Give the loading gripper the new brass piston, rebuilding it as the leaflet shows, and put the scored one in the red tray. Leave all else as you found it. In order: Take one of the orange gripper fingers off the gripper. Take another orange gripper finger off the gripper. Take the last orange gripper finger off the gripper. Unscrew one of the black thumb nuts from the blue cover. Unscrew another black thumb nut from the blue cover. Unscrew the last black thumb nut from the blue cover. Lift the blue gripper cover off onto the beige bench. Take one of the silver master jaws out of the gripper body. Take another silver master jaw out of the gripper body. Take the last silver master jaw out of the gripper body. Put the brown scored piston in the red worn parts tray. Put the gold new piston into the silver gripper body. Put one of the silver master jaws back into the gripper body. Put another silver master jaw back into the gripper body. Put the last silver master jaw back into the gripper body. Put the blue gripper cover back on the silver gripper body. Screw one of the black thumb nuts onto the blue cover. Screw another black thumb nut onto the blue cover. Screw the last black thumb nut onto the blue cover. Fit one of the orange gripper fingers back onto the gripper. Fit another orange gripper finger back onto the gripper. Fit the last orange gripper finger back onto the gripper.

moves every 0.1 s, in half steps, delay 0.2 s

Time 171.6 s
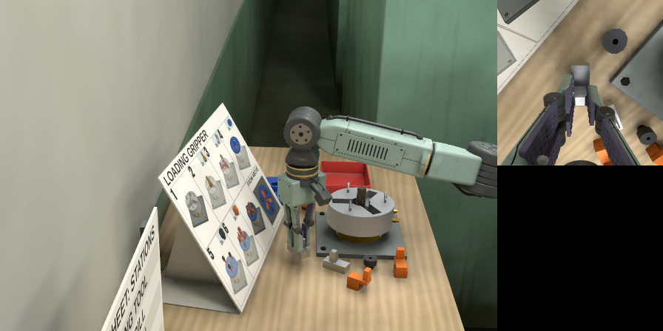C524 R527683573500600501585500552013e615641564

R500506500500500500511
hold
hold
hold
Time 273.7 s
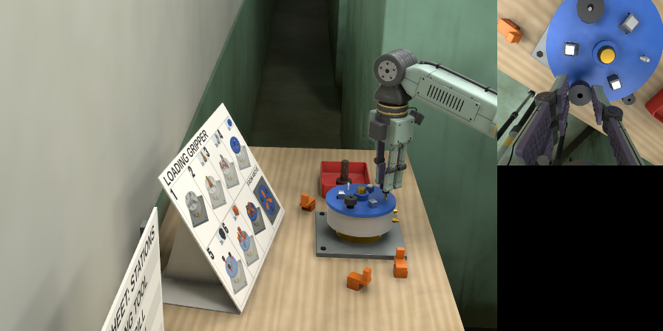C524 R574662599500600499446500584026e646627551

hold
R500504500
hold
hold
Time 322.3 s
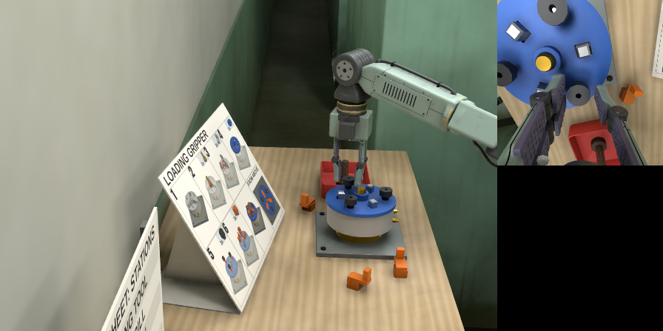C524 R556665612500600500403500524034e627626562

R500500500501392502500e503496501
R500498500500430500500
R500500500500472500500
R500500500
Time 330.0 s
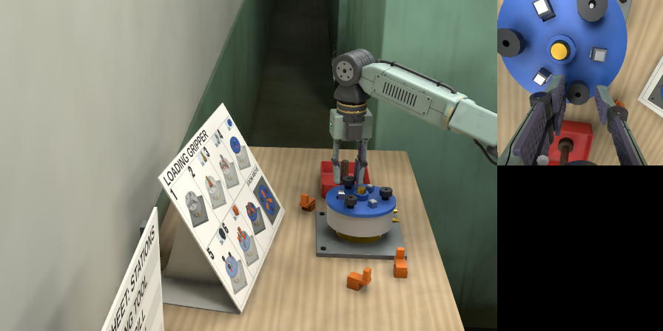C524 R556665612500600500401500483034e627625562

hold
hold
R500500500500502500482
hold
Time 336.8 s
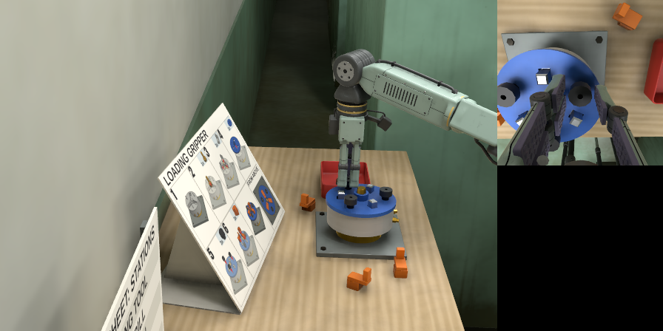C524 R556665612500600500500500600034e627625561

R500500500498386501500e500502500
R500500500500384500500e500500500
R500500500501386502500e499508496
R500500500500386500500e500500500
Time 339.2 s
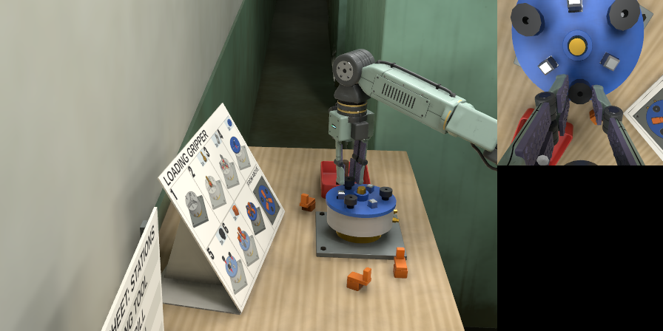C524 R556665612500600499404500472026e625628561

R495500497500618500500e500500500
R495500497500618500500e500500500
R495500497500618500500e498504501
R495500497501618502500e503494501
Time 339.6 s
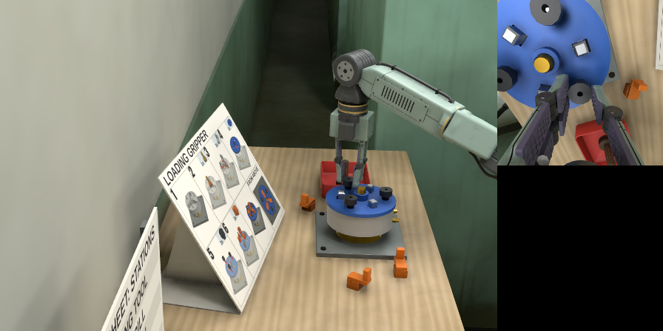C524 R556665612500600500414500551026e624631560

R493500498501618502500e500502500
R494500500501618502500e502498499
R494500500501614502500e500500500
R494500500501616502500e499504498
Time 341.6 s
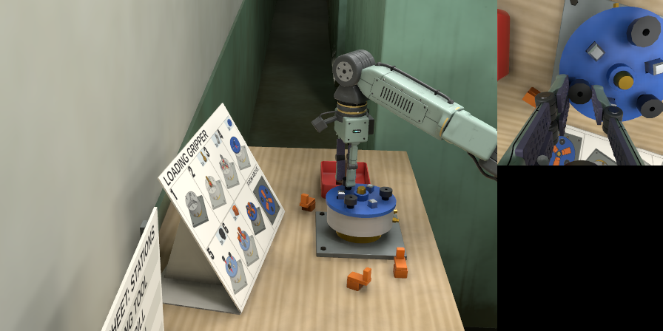C524 R556665612500600500516500401026e624631561

R498500501500526500500
hold
hold
R499500498500500500514
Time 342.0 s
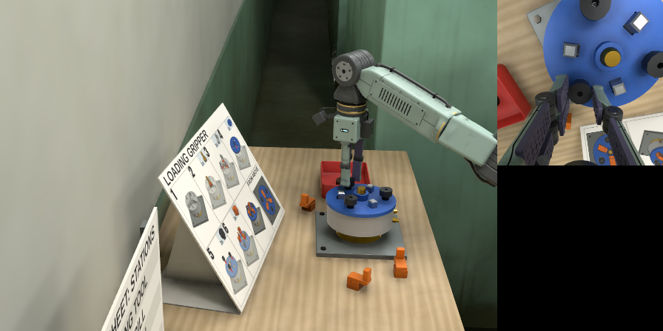C524 R556665612501600499456500410026e622634561

R499500498500500500507
hold
hold
R500500500500476500500
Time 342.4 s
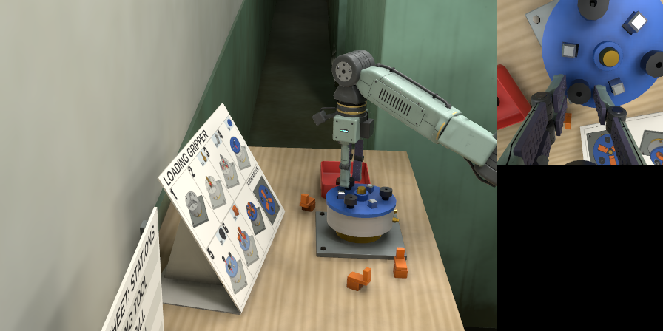C524 R556665612501600499455500411032e622634560

R500500500501432502500e509482501
R500500500501398502500e515470501
R500498500500384500500
R500500500500384500500e516464505
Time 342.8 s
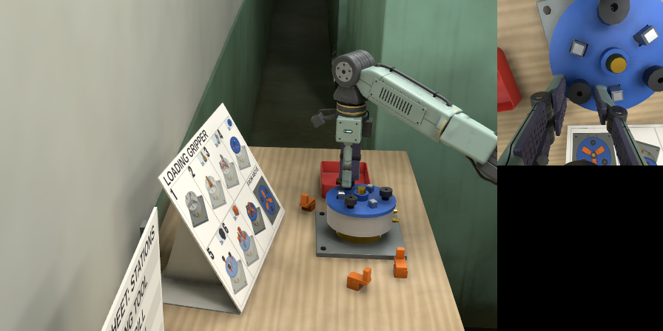C524 R556665612500600500484500401033e623633560

R500500500500386500500
R500500500500386500500e509482503
R500500500501384502500
R500500500498384501500e501502497
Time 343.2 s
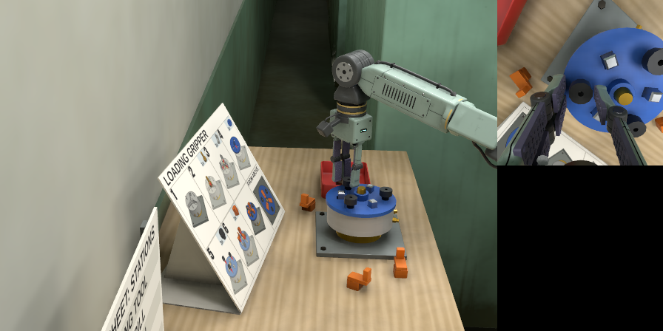C524 R556665612501600500553500415033e626626561

R500498500498384501500
R498500501500386500500e497508499
R500500500500384500500
R500500500500386500500e497506499
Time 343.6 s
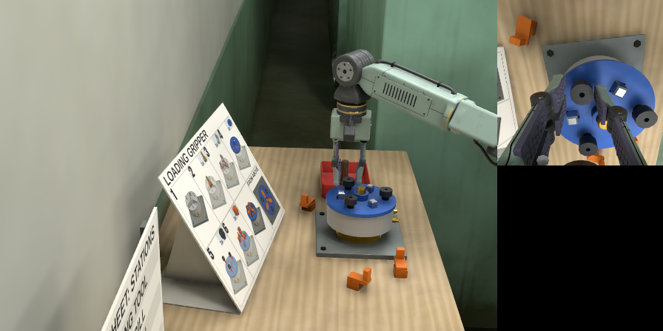C524 R555665612500600500600500492033e627625562

R500500500498384501500
R500502500501386502500e497508497
R502500499500384500500
R500500500500384500500e502500499
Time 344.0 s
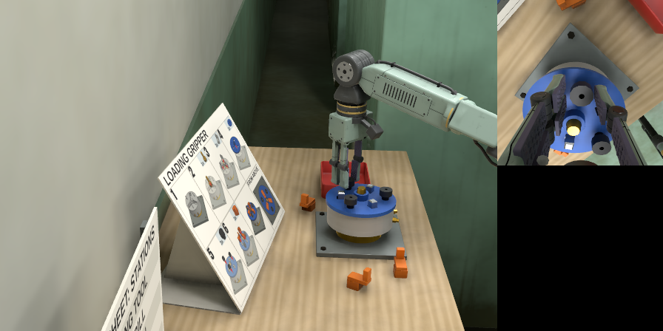C524 R555665612500600500580500560033e627625562

R500500500500386500500e500500500
R500500500500384500500e497504499
R500500500500384500500e498502501
R500500500498384501500e498502501
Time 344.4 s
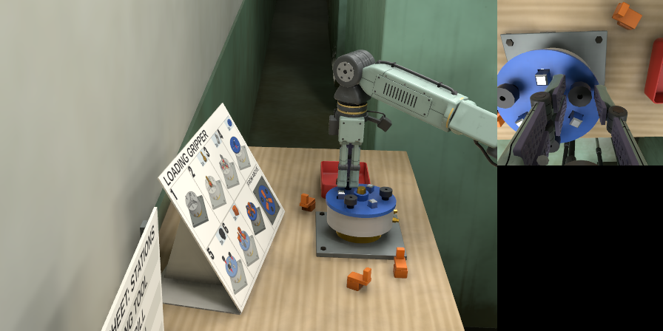C524 R556665612500600500501500600033e627626561

R500500500498386501500e498502501
R500500500500384500500
R500500500500384500500e500500500
R500500500500384500500
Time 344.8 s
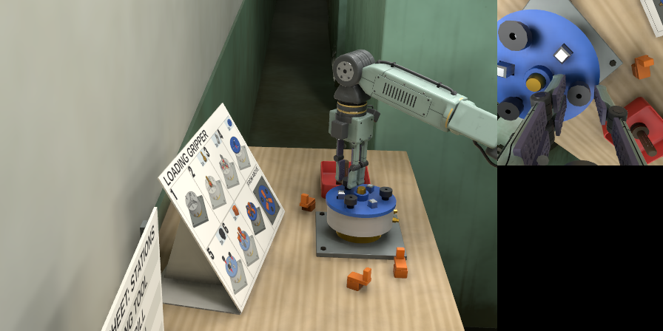C524 R556665612500600499434500575033e627626561

R500500500501386502500e497506499
R500500500498384501500
R500500500498384501500e500500500
R500500500500410500500e497504499
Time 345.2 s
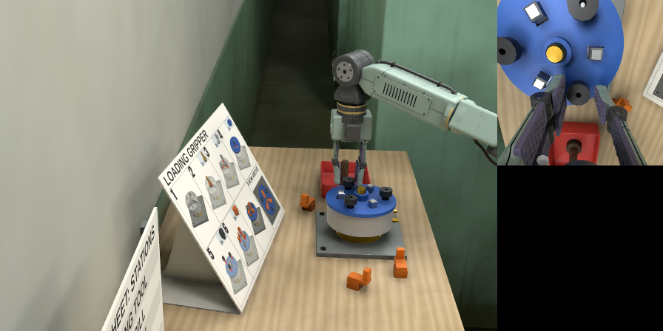C524 R556665612500600500400500493033e627625562

R500500500501452502500
hold
hold
R500500500500500500483
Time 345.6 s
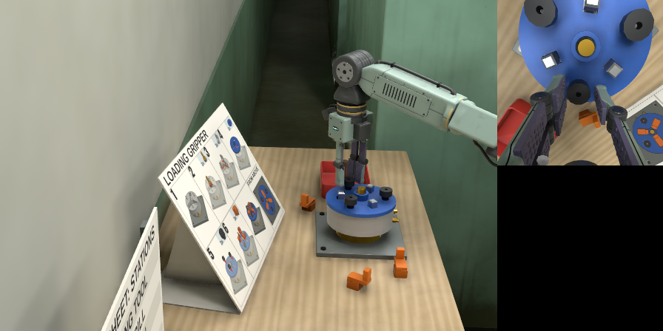C524 R556665612500600500417500444033e627626561

hold
hold
hold
hold
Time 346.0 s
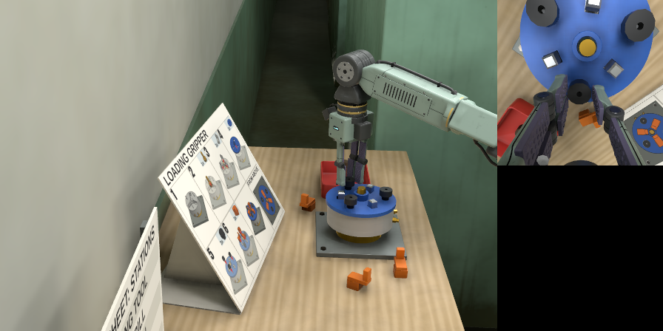C524 R556665612500600500417500444027e627625561

hold
hold
hold
R497500499500524500500
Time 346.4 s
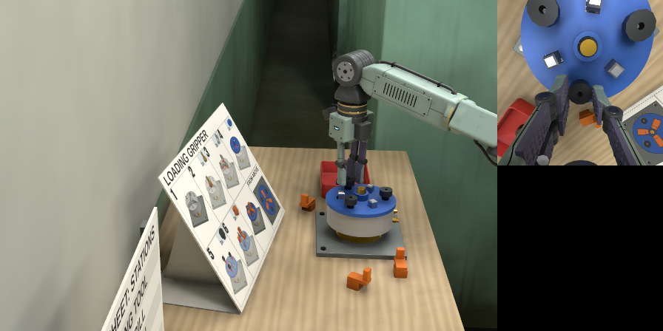C524 R556665612500600500417500444026e627625561

R497500499500566500500
R497500499500598500500
R497500499500610500500e482532497
R497500497500610500500e496508499
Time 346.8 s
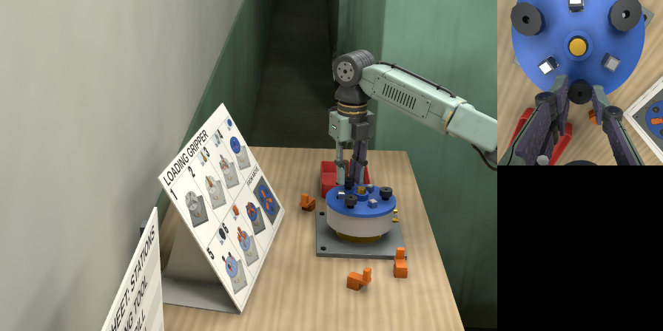C524 R556665612500600500404500471026e626628561

R497500497499610498500e498502501
R495500497499612498500e494506502
R495500497500610500500e499498503
R495500497500610500500e498502501
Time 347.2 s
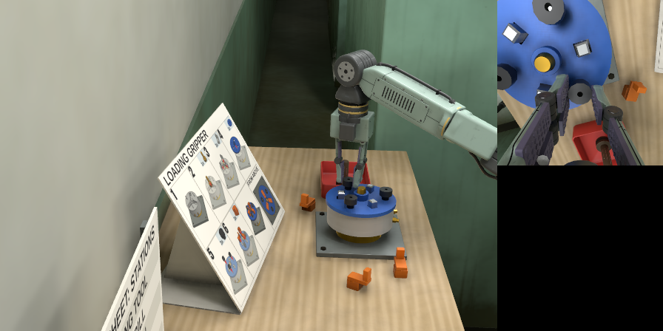C524 R556665612500600500408500538026e625631560

R495500497500610500500e501494502
R495500497500614500500e500498500
R494500500501612502500e500498500
R494500500501612502500e502498499
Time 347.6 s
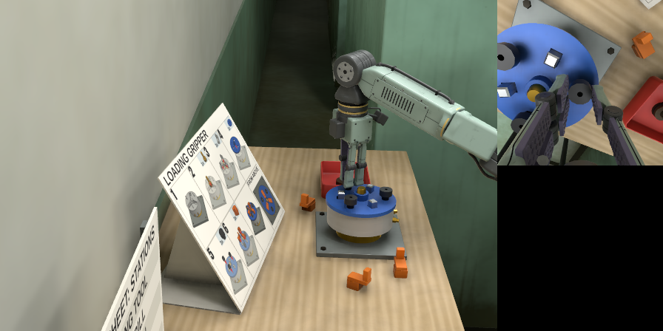C524 R556665612501600500461500592026e624632560

R494500500501610502500
R494500500503614501500e500502500
R494500500503612501500e502498499
R494500502503610501500e502498499
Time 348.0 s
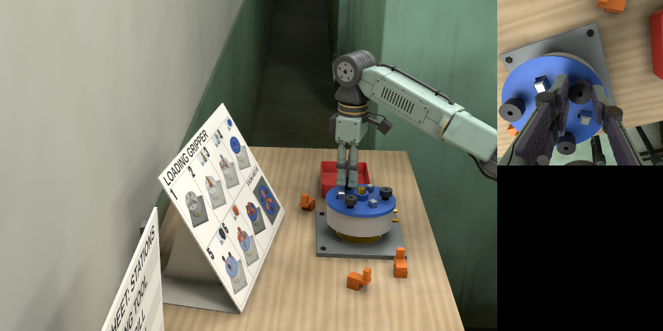C524 R556665612500600500546500589026e624632560

R494500502503612501500e500500500
R494500502502612499500e496504501
R494500502502612499500e501496502
R496500501502612499500e496502501
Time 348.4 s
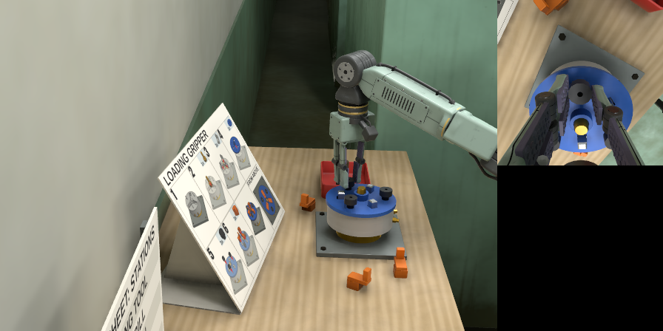C524 R556665612500600500592500539026e625631560

R496500501502612499500e496504501
R496500501502588499500e501494502
R497500503500548500500
hold
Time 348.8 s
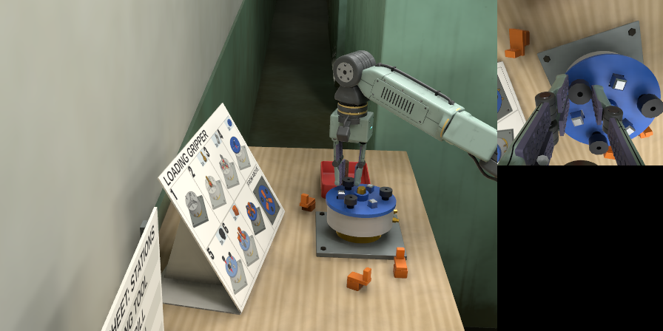C524 R556665612500600500593500463026e624632560

hold
R496500501500528500500
R498500501500548500500e494512500
R498500501503540501500
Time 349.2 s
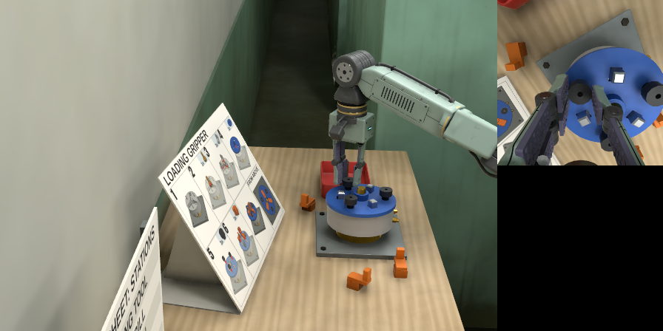C524 R556665612501600500584499445026e625631560

R499500503
hold
R496500501500504500500
hold
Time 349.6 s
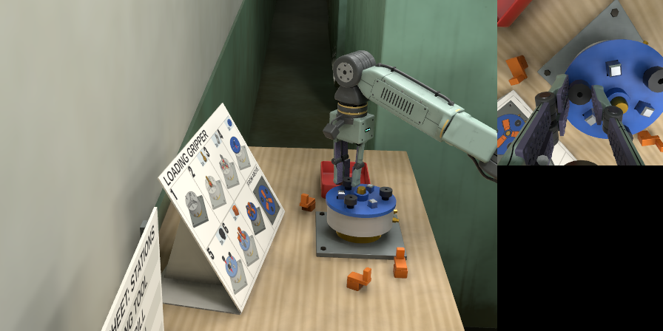C524 R556665612500600500571500429026e624632560

hold
R496500501501524502500
R496500501501544502500e502498499
R496500501500538500500
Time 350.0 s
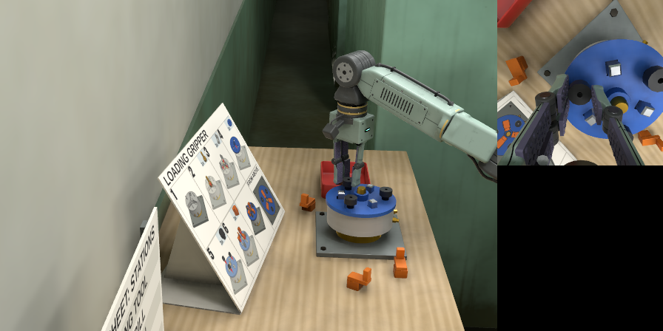C524 R556665612501600500570500429026e624633560

hold
hold
R496500501501504502500
hold
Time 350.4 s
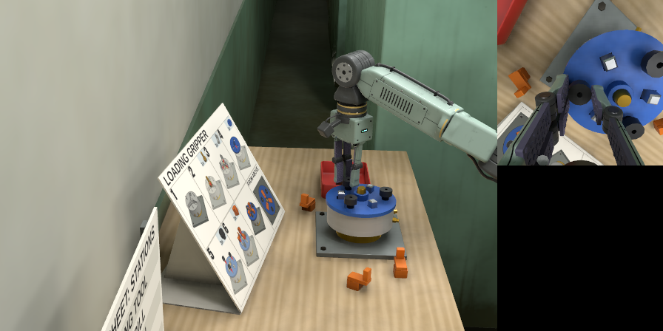C524 R556665612501600500554500416026e624632560

hold
R496500501501526502500e498502501
R496500501501544502500e501496502
R496500501501536502500
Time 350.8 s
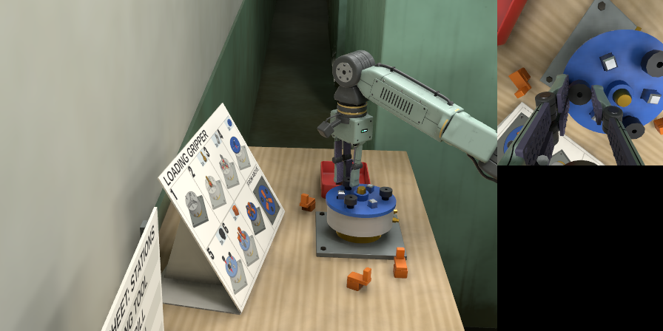C524 R556665612501600500554500416026e624632560

R498500501500518500500
hold
hold
R501500502500528500500e499504498
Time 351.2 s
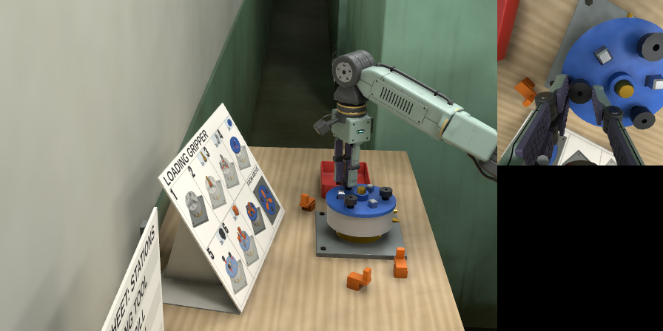C524 R556665612501600500536500407026e624632560

R501500502500546500500
R500500500500538500500
hold
R496500501
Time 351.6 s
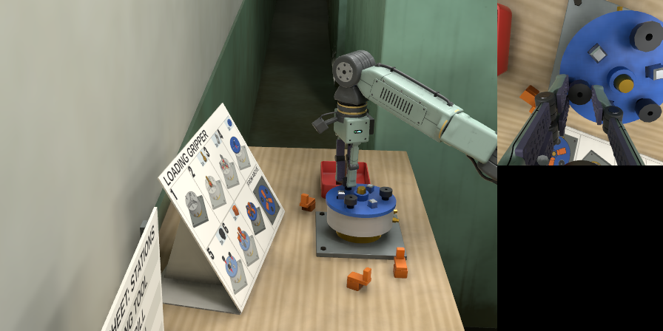C524 R556665612501600500518500402026e623633560

hold
R496500501501506502500e503494501
R496500501501526502500e509480501
R496500501500542500500e507482502
R498500501500534500500
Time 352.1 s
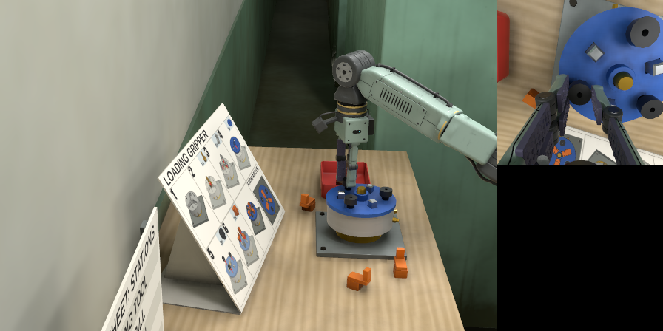C524 R556665612501600500515500401026e623633560

R498500501
hold
hold
R498500501501502502515
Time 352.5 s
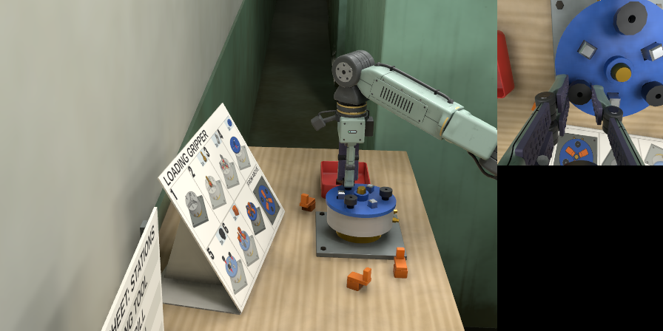C524 R556665612501600500494500400026e624631561

R498500501501502502508
hold
hold
hold
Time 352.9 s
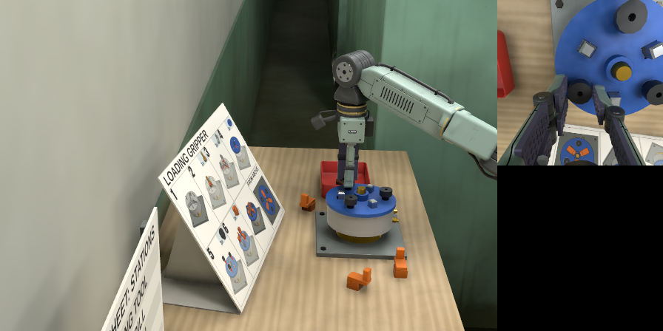C524 R556665612500600500494500400033e624631560

hold
R500486500
R499472503500498500500
R490466514500484500503e490474520
R479472526500468500500e482466531
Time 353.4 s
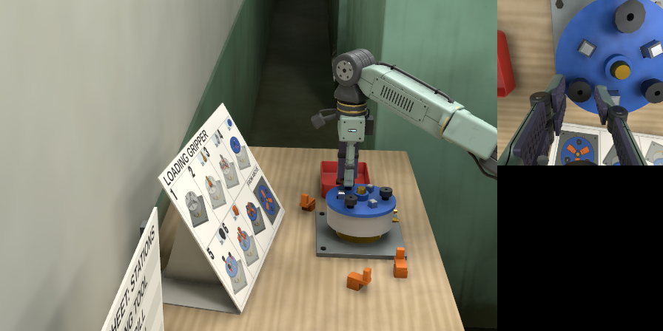C524 R556665612500600500493500400034e624631561

R469484535500460500500
R466496538500460500495
R466506540500460500500
R466512540498460501500
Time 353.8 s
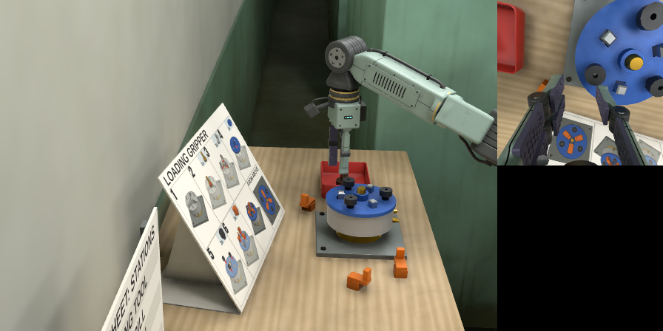C524 R551659618500600501515500401037e621626566

R468516537498460501500e474490531
R468520537501460502500e476494529
R471526534501460502500e477498526
R472532532501460502500e479504521
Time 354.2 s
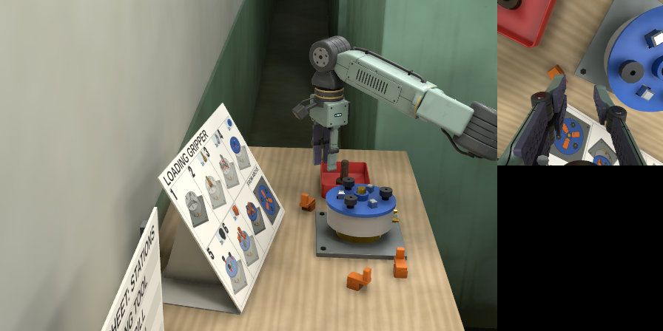C524 R544662626501600500543500410032e614624573

R476538529500460500500e479506519
R479540526500460500500e482508516
R485546519501460502500e488510508
R488548514501460502500
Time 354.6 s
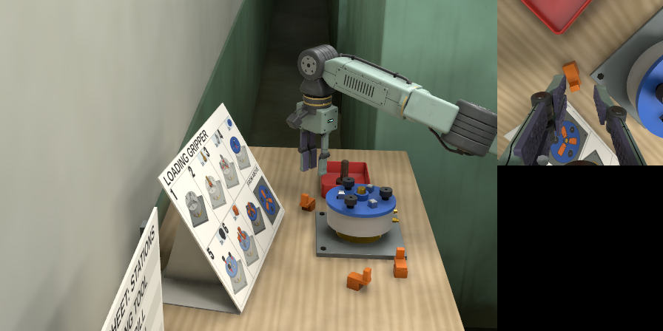C524 R539669632501600500567499426032e609625578

R494542508501466502500
R497534503500474500500
R499520503500486500500
hold
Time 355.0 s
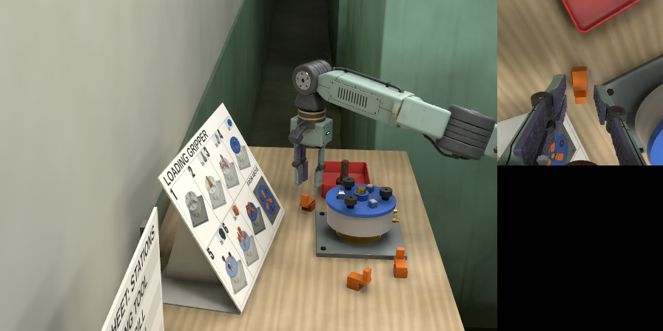C524 R537677635500600500583500444032e607627580

R500500500
hold
R500502500
R500514500
R502530499e500510494
R502548499e499514492
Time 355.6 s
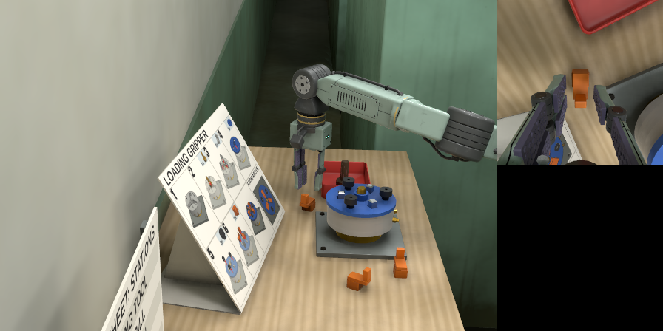C524 R536679635500600500586500449032e607628579

R501556502e498518492
R500548500
R500532500
R500514500
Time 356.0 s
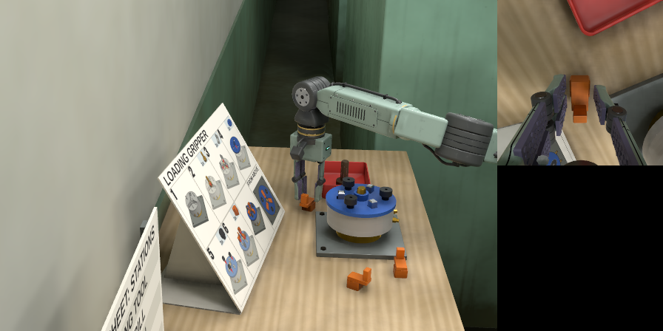C524 R537688635500600500586500449032e606631578

hold
hold
R500498500500500500484
hold
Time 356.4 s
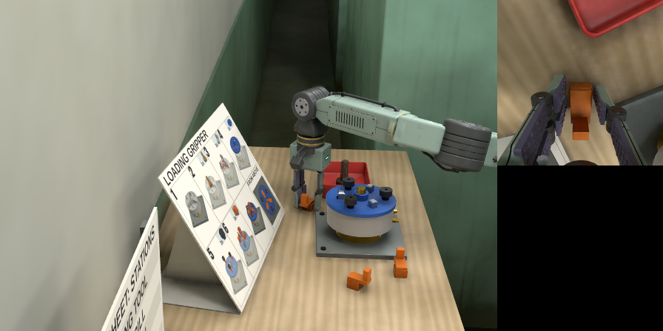C524 R537692635500600500586500449032e606633577

R500500500
hold
hold
hold
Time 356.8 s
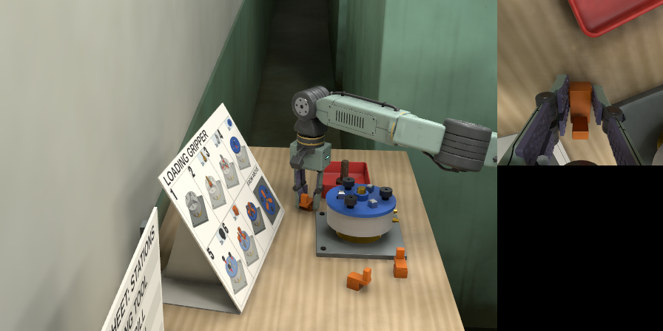C524 R537692635500600500586500449026e606633577

hold
hold
R500488500
R501472497
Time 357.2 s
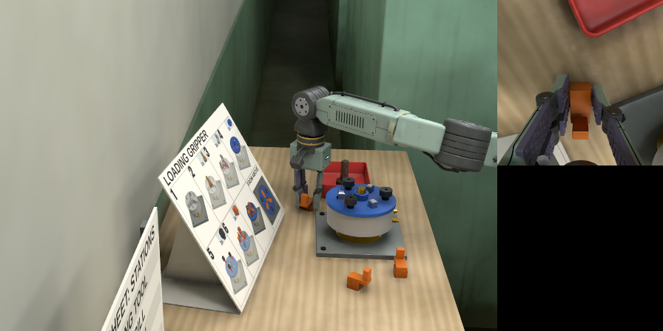C524 R537692635500600500586500449025e606633577

R503446497500502500500
R506426494e512468505
R513410489500504500500e518460503
R525404480e520476491
